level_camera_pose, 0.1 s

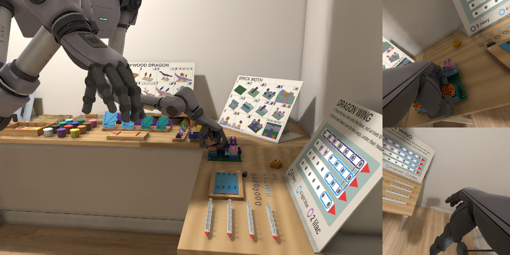R -144 107 549, 0 100 0, 88 0 -48, 96, tips 15 -12 123, 26 105 124, 5 106 125, -16 106 122, -40 102 103. L 80 377 1154, 1 100 -7, -100 0 -9, 15, tips 15 -26 109, 23 -65 110, 5 -45 63, -12 -43 56, -28 -40 51. Base. Camera 414, 0 25 97, 100 1 0
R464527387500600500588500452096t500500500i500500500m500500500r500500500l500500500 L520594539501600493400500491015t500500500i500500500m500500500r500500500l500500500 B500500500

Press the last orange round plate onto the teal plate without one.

L520596539500600493400500491000t504478489i498521487r500501500
